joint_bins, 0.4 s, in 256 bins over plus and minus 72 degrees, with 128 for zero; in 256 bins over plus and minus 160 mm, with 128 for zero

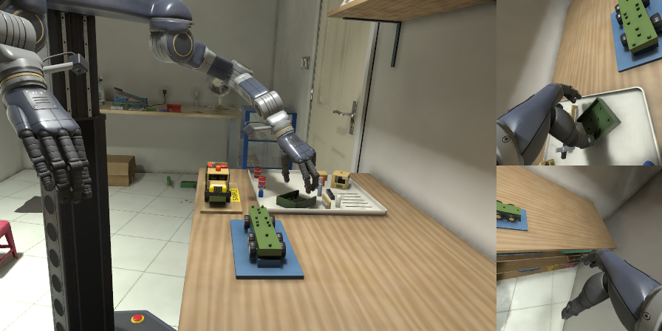R joints 80 40 -66 128 40 -98 16, 400 -287 203, 0 0 -100, 100 0 0, 96, tips 15 -12 123, 21 106 124, 4 106 125, -13 107 122, -28 104 102. L joints 83 72 -111 105 39 -44 23, 464 340 74, 7 23 -97, -96 28 0, 79, tips 15 0 124, 24 -94 125, 6 -94 125, -10 -40 66, -22 -39 60. Torso joints 632. Base. Camera 928 -538 387, -57 78 -27, 80 60 6

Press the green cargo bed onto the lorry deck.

128 128 128 128 128 128 128 255 128 128 128 128 128 128 128 128 128 128 128 128 128 128 128 130 120 126 126 115 124 136 211 128 128 128 128 128 128 128 128 128 128 128 128 128 128 128 128 128 128 128
